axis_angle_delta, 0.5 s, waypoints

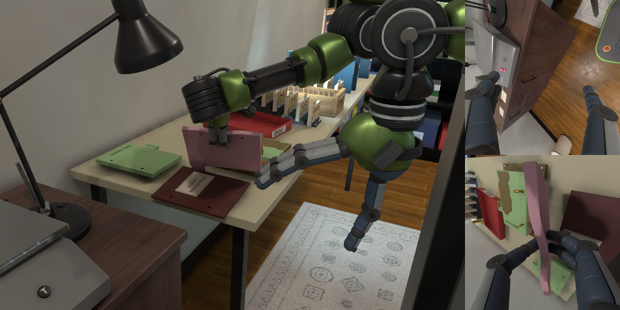R 390 -251 945, -6 -59 -81, 9 80 -59, 6, tips 0 -10 142, 12 13 145, -12 13 145. L 232 219 1026, 59 -1 -81, -81 0 -59, 126, tips 0 75 145, 12 -74 147, -12 -74 147. Base. Camera 306 674 1286, 6 -92 -39, -100 -8 3

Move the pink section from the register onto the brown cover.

right position: 2.2 3.7 -4.6; rotation: 0.69 -0.10 -0.71 12.4; gripper: 0.0; thumb: 0.0 1.3 -0.6; index: 0.0 -1.4 -0.6; middle: 0.0 -1.3 -0.6
base: 0.0 0.0 0.0
